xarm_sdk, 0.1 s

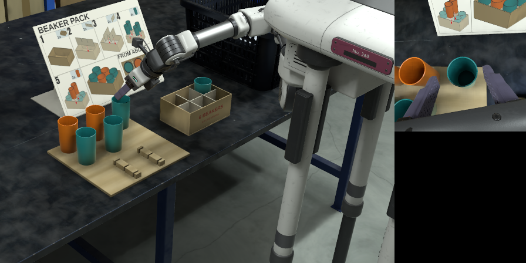R 754 139 921, 62 17 -77, 26 -96 0, 67. Camera -577 1232 1842, 59 -62 -52, -70 -71 6
arm.set_servo_cartesian([753.9, 139.4, 920.9, 179.8, -40.0, 15.4])
arm.set_gripper_position(521)

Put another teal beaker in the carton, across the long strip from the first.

arm.set_servo_cartesian([758.2, 139.3, 915.9, 179.8, -40.0, 15.4])
arm.set_gripper_position(490)
